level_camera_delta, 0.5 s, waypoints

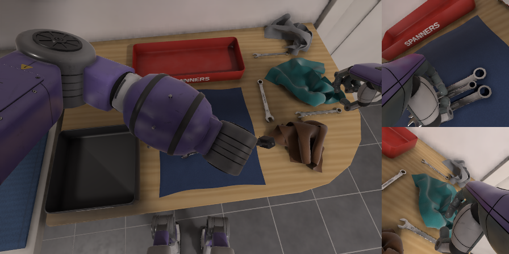R 385 414 268, 0 100 0, -10 0 99, 9, tips 17 30 106, 18 64 108, 6 43 75, -10 40 66. L 53 492 173, 4 99 -11, 29 -12 -95, 0, tips 17 -35 107, 19 -54 109, 7 -45 63, -10 -43 56. Base. Head 0 66. Camera 497, 0 91 41, 100 0 0

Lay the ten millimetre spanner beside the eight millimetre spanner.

R500500500t500500500i500500500m500500500r500500501 L500500500500500500506t501503500i499492500m500501506r500501505 B500500500 E500499
